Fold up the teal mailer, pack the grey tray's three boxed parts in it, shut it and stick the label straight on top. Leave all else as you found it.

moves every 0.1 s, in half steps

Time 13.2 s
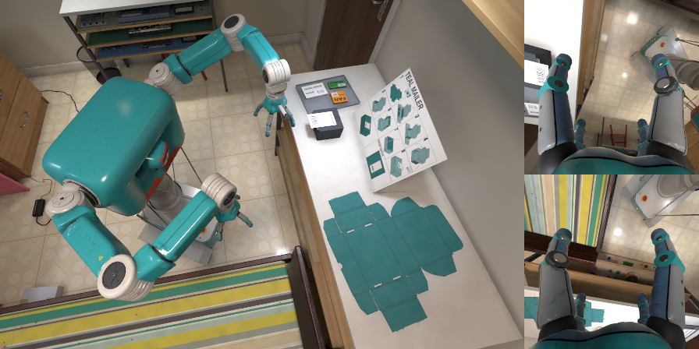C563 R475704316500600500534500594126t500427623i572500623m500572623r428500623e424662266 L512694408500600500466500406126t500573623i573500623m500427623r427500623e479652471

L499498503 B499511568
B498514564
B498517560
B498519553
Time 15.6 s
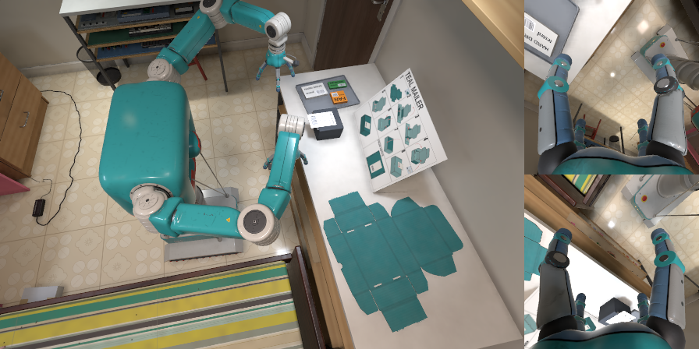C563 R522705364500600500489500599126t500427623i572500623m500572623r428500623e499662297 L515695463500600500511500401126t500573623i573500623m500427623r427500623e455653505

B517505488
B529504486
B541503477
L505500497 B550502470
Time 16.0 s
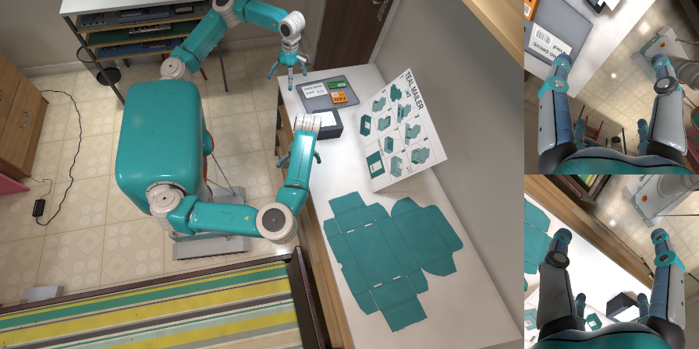C563 R534705366500600500488500599126t500427623i572500623m500572623r428500623e511662298 L526695465500600500512500401126t500573623i573500623m500427623r427500623e468653506

B557501466
B561499467
B563498468
B561496472
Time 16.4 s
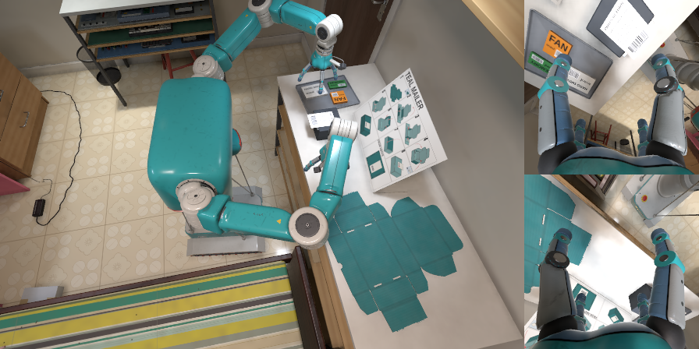C563 R562705360500600500496500600126t500427623i572500623m500572623r428500623e531662295 L561694459500600500504500400126t500573623i573500623m500427623r427500623e501653505

B556496477
B548495486
L494496502 B538494494
B526494501
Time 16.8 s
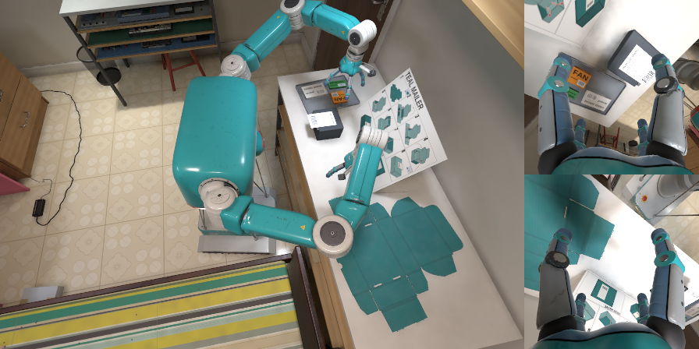C563 R578705353500600500503500600126t500427623i572500623m500572623r428500623e545662290 L585695452500600500497500400126t500573623i573500623m500427623r427500623e531652502

hold
hold
hold
hold
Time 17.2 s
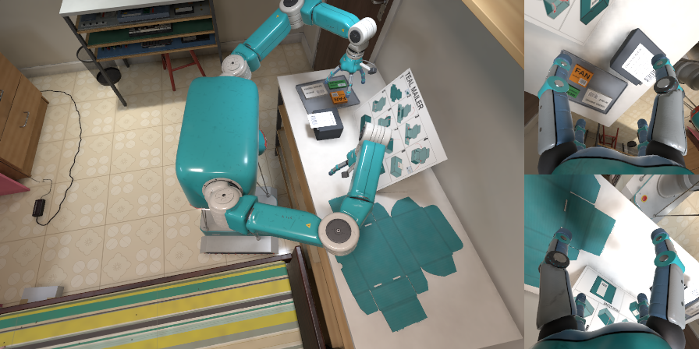C563 R580704356500600500501500600126t500427623i572500623m500572623r428500623e549662291 L584694454500600500500500400126t500573623i573500623m500427623r427500623e531652503

hold
hold
hold
hold
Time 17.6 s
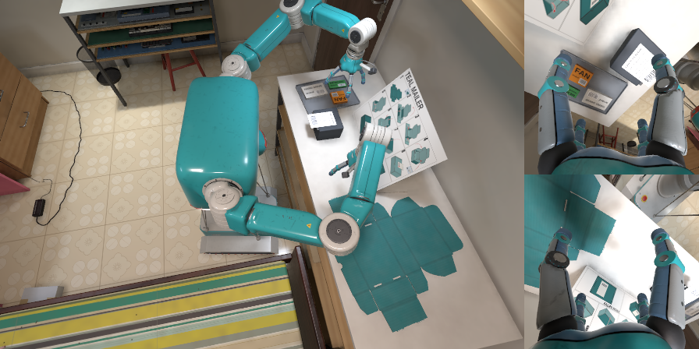C563 R580704356500600500500500600126t500427623i572500623m500572623r428500623e549662291 L584694455500600500500500400126t500573623i573500623m500427623r427500623e531653503

hold
hold
R519502464499502491500 Lt500497500i497500500m500503500r503500500 B500500500
R541508428498506482500 Lt500488500i488500500m500512500r512500500
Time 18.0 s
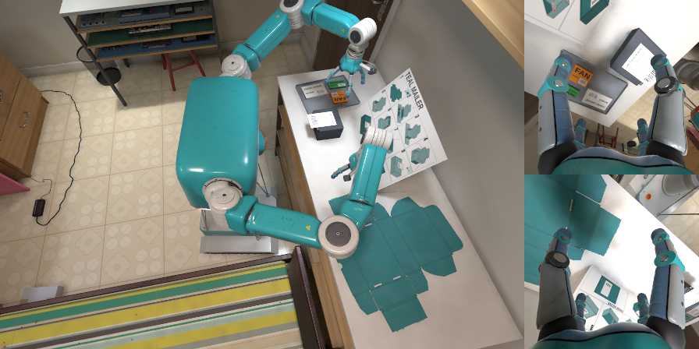C563 R583705351504600500502500600126t500427623i572500623m500572623r428500623e548662289 L584695455500600500500500400126t500570623i570500623m500430623r430500623e531653503

R549512411497508478500 Lt500488500i488500500m500512500r512500500
R549510413496506479500 Lt500490500i489500500m500511500r511500500
R550510415496506479500 Lt500494500i490500500m500510500r510500500
R551510414496506479500 Lt500495500i496500500m500504500r504500500
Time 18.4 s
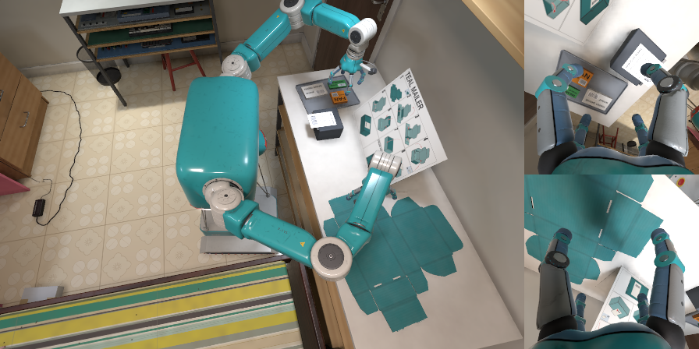C563 R595708332520598497507502600126t500427623i572500623m500572623r428500623e543664277 L584695455500600500500500400099t500557624i556500624m500444624r444500624e531653503

R550512412496508479500e469502453 Lt500495500i496500500m500504500r504500500
R550510415497508478500e469502456 Lt500501500i493500500m500507500r507500500
R548508416497506478500 Lt500489501i474500498m500526498r526500498
R550510415496506479500 Lt500498500i500500499m500500499r500500499
